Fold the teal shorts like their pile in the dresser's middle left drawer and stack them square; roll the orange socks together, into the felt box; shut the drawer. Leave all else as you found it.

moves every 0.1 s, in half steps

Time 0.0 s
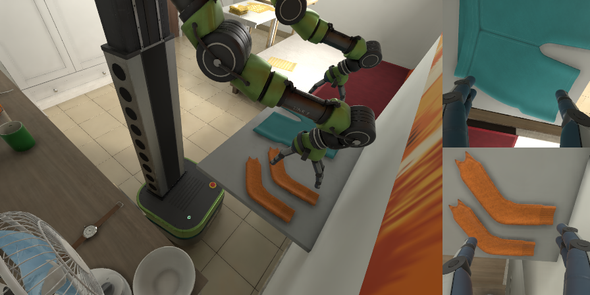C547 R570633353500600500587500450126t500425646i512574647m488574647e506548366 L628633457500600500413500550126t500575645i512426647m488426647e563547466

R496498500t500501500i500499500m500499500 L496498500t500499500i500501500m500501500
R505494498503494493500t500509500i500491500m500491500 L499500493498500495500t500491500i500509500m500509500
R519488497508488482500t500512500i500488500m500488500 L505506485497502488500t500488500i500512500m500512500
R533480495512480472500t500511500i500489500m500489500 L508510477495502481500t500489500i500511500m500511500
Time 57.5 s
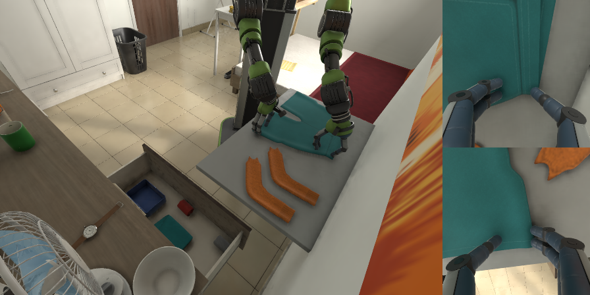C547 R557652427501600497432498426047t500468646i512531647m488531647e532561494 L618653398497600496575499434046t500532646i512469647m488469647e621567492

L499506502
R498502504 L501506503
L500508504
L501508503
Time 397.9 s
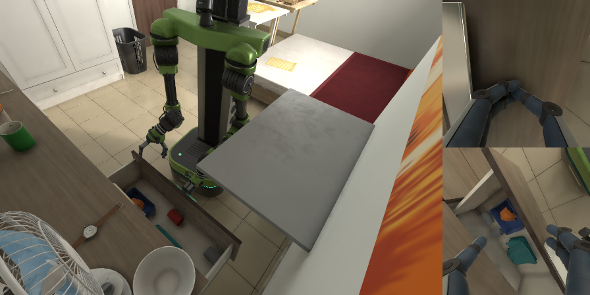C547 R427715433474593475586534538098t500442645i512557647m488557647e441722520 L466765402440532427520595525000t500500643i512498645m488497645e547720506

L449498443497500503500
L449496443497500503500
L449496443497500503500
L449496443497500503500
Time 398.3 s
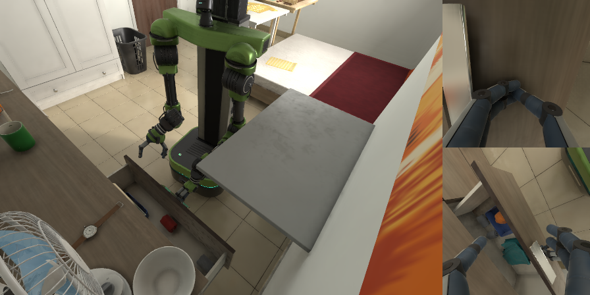C547 R427715433474593475586534538098t500442645i512557647m488557647e441722520 L458765392439530426519595523000t500500643i512498645m488497645e541723497

L449496443497500503500
L450496444497500503500
L450498444497500503500
L450498444497500503500
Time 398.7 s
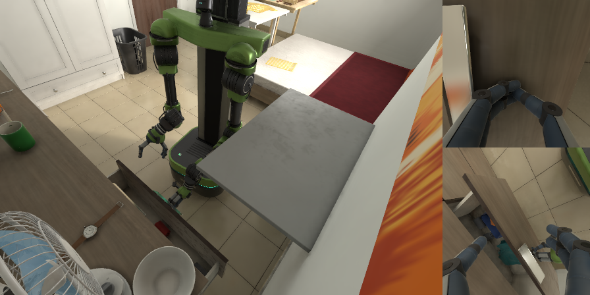C547 R427715433474593475586534538098t500442645i512557647m488557647e441722520 L450765383439527426517596521000t500500643i512498645m488497645e534724489

L450498444
L451496446497500503500
L453496447
L456498450497500503500
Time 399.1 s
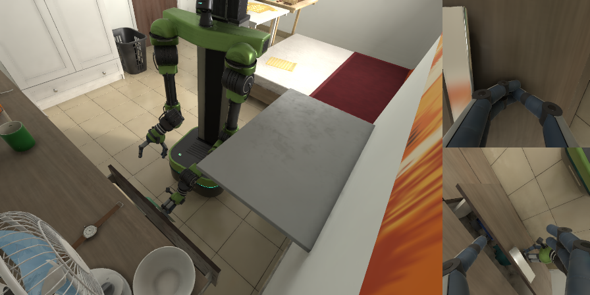C547 R427715433474593475586534538098t500442645i512557647m488557647e441722520 L442765374439525425516597520000t500500643i512498645m488497645e527724480

L457498453
L462498457497500501500
L466498463497500501500
L470498468
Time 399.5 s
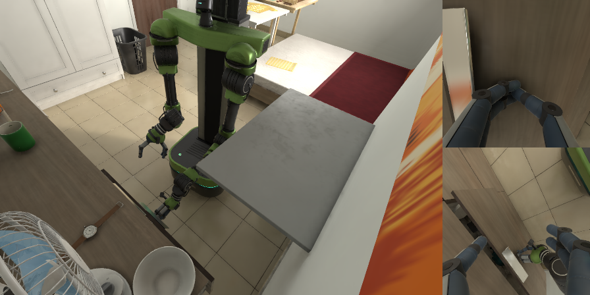C547 R427715433474593475586534538098t500442645i512557647m488557647e441722520 L436765367438524425515597518000t500500643i512498645m488497645e521723473

L473498471
L478498475499500502500
L482498481
L487498485
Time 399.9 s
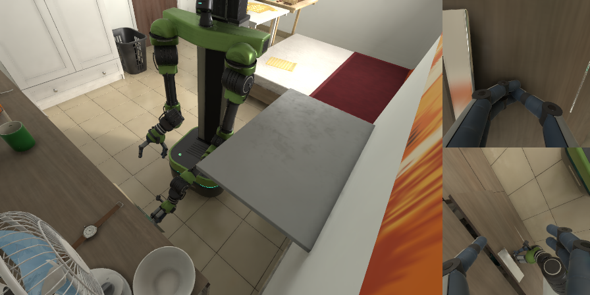C547 R427715433474593475586534538098t500442645i512557647m488557647e441722520 L433765363438523425514597518000t500500643i512498645m488497645e518722468

R502498501 L490498489
L492498492
hold
hold
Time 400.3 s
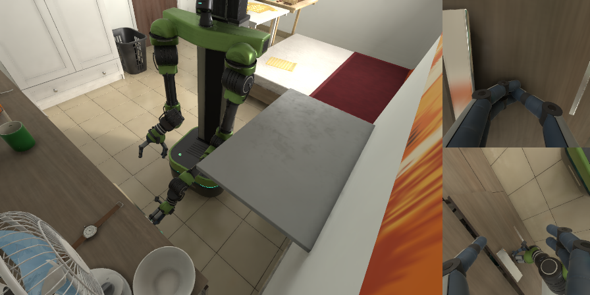C547 R427715433474593475586534538098t500442645i512557647m488557647e441722520 L431765361438523425514597518000t500500643i512498645m488497645e517722467

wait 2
L495500496498500499500
L492500492
L490500489
L490500489
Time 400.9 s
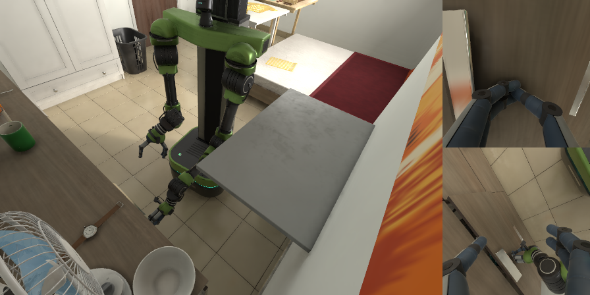C547 R427715433474593475586534538098t500442645i512557647m488557647e441722520 L430765360438522425514597517000t500500643i512498645m488497645e516722466

L490500489499500502500
L490500489
L490500489
L490498489
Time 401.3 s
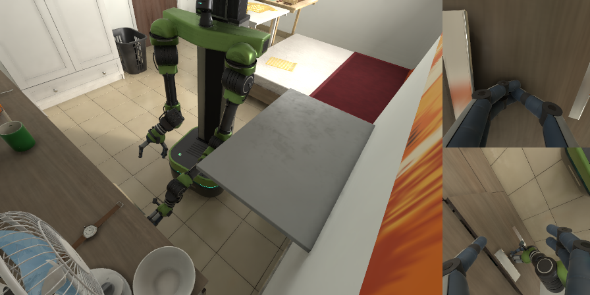C547 R427715433474593475586534538098t500442645i512557647m488557647e441722520 L429765359438522425514598517000t500500643i512498645m488497645e514721464

L488498488
L488498488498500499500
L488498488
L490498489
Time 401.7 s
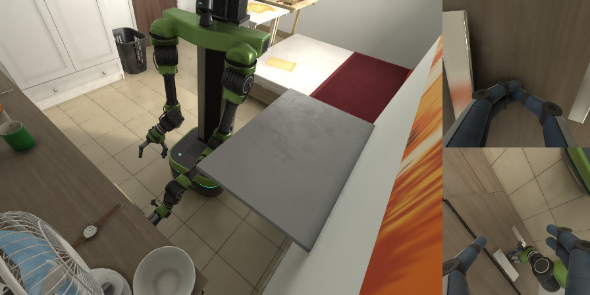C547 R427715433474593475586534538098t500442645i512557647m488557647e441722520 L427765357438521425514598516000t500500643i512498645m488497645e513720462

L490498489499500502500
L490498489
L490498489
L490498489
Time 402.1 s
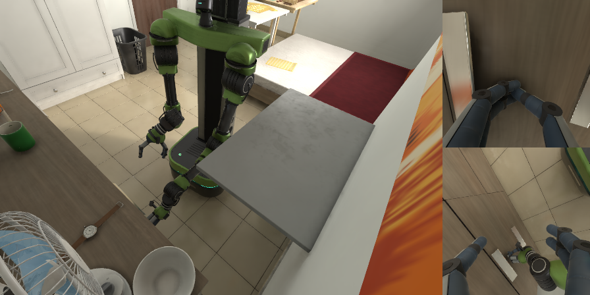C547 R427715433474593475586534538098t500442645i512557647m488557647e441722520 L425765354438521425513598516000t500500643i512498645m488497645e511719460

L490498489
L490498489
L489498486
L500500500
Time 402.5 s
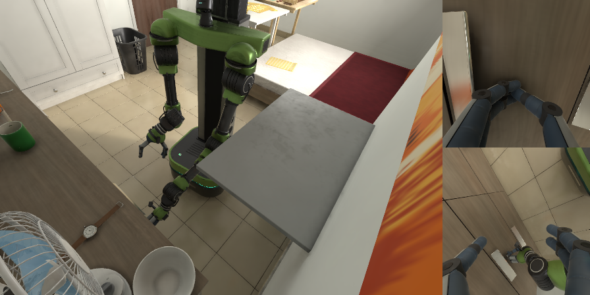C547 R427715433474593474586534538098t500442645i512557647m488557647e441722520 L425765354438521425513598516000t500500643i512499645m488498644e510719459

hold
hold
L500498500
hold
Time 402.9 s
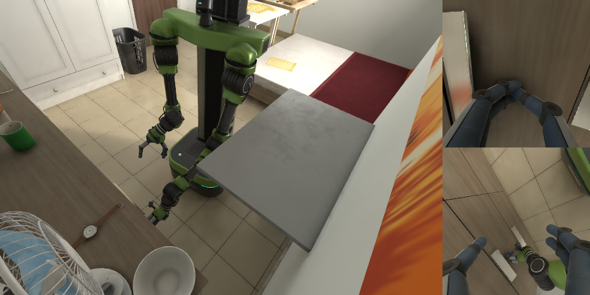C547 R427715433474593475586534538098t500442645i512557647m488557647e441722520 L425765354438521425513598516000t500500643i512498645m488497645e510719459

hold
L503496503
L523494527
L545492552501500498500
L566494574503500497500
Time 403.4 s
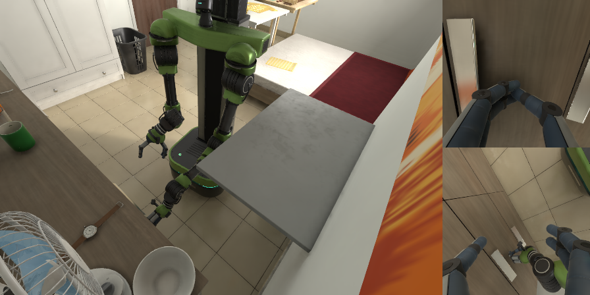C547 R427715433474593475586534538098t500442645i512557647m488557647e441722520 L429765358438521425514598516000t500500643i512498645m488497645e513720462

L569492578504500495500
L551494557
L528496532
hold
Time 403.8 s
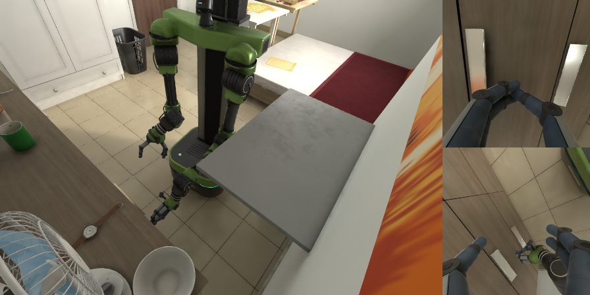C547 R427715433474593475586534538098t500442645i512557647m488557647e441722520 L436764367438524425516597518000t500500643i512498645m488497645e521723473

L502498505
hold
hold
L523488527503500499500t500491495i500507496m500506497
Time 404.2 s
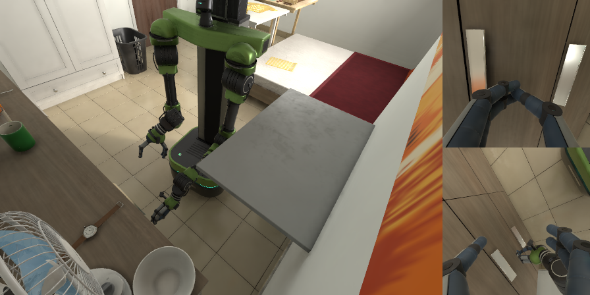C547 R427715433474593475586534538098t500442645i512557647m488557647e441722520 L437764368438524425516597518000t500500643i512498645m488497645e522724473

L547478553503500497500t500520506i500480505m500480505
L565470576506500496500t500552506i500450505m500452504
L571466583t500562503i500442502m500445502
L573464584504500495500t500548499i500457499m500455499
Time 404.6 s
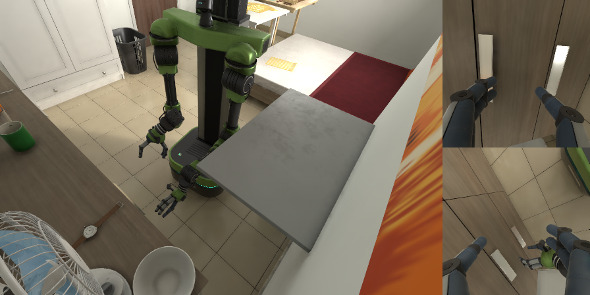C547 R427715433474593475586534538098t500442645i512557647m488557647e441722520 L446759379439527426517596521082t500550649i512451651m488452650e529725483

L573466584504500495500t500527495i500473495m500473496
L573464584506498496500t500512497
L574466587506498496500m500494498
L574464587506500496500
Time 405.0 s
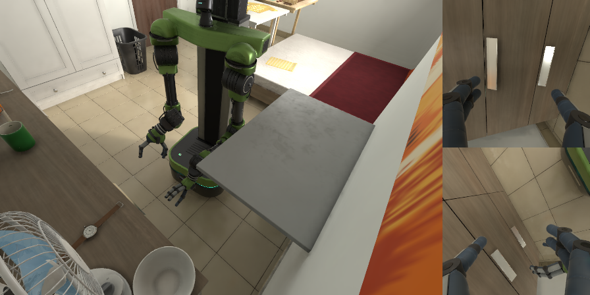C547 R427715433474593475586534538098t500442645i512557647m488557647e441722520 L458754393440532426520595525118t500568646i512433647m488434647e540723496

L569466582504500495500
L549474558
L528486532
hold
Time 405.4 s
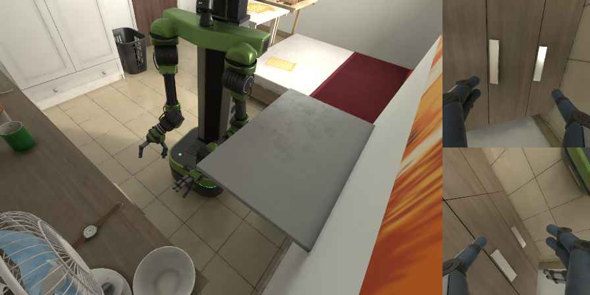C547 R427715433474593475586534538098t500442645i512557647m488557647e441722520 L466751402441534427521594526118t500568646i512433647m488433647e547720506

L503498503500500500500
hold
hold
hold
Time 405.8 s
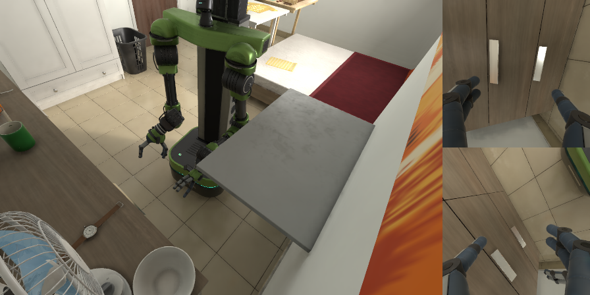C547 R427715433474593475586534538098t500442645i512557647m488557647e441722520 L466751402441534427521594526118t500568646i512433647m488433647e548720506

hold
hold
hold
hold
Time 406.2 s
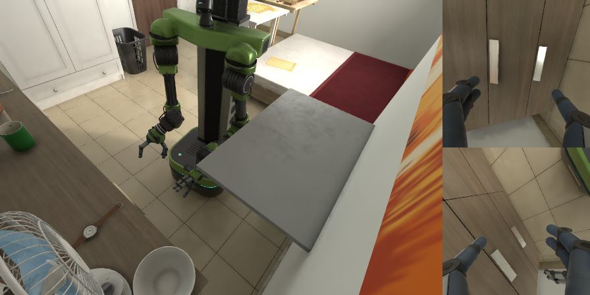C547 R427715433474593475586534538098t500442645i512557647m488557647e441722520 L466751402441534427521594526118t500568646i512433647m488433647e548720506

done
